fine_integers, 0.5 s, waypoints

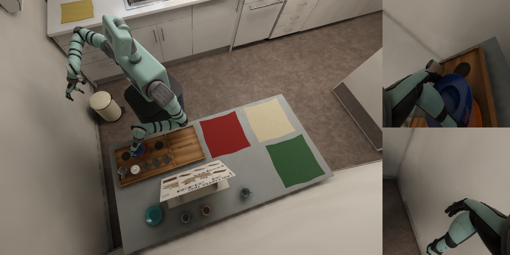R 397 -294 1062, 0 1 -100, 100 0 0, 72, tips 13 -3 105, 18 81 105, 3 82 106. L 315 232 899, 0 0 -100, -94 -33 0, 81, tips 14 20 98, 19 -96 99, 4 -91 104. Base. Camera 241 746 2066, -25 -31 -92, -75 66 -2
39666,-29370,106186,-22215,-22182,-110,7191,1293,-308,10467,1794,8127,10534,334,8158,10564,31527,23172,89894,25614,-18152,78,8060,1425,2001,9824,1885,-9630,9929,368,-9112,10414,0,0,0

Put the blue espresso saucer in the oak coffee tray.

39953,-29428,106038,-22212,-22178,-113,7206,1299,-301,10469,1790,8143,10531,338,8174,10564,31777,23099,89832,25606,-18148,46,8060,1067,1604,9923,1738,-8197,10408,525,-7944,10612,-60,24,0
